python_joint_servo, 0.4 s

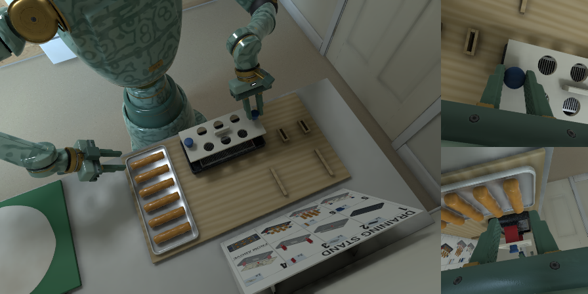R joints 46 92 -72 122 135 -37 -66, 354 -298 97, 24 68 -70, -94 33 0, 39. L joints 60 26 -55 108 79 -114 -101, 535 92 144, 43 -15 -89, -33 -95 0, 26. Torso joints 318. Base. Camera 843 -305 912, -34 28 -89, 68 73 -3
right.servo_j([0.797, 1.614, -1.253, 2.125, 2.348, -0.651, -1.145])
right.gripper.move(0.039)
left.servo_j([1.041, 0.458, -0.958, 1.885, 1.376, -1.988, -1.761])
left.gripper.move(0.026)
torso.move(0.318)
base.move(0.000, 0.000, 0.000)

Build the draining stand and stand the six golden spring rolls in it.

left.servo_j([1.024, 0.459, -0.962, 1.876, 1.349, -1.960, -1.788])
left.gripper.move(0.000)
